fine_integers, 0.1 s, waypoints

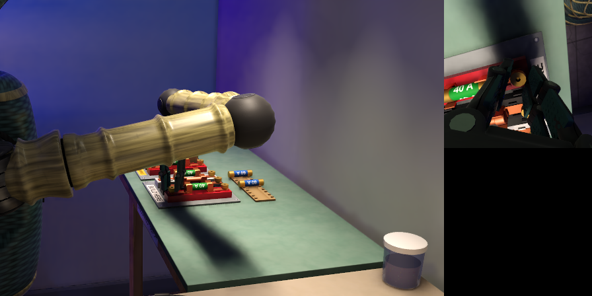R 598 185 58, 0 -1 -100, -78 63 0, 26. Base. Camera -19 -1398 621, 42 87 -26, 90 -43 3
59769,18534,5823,13532,-28330,98,2571,0,0,0

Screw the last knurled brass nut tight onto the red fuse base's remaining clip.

59784,18573,5837,14637,-27786,86,2574,-3,2,-7
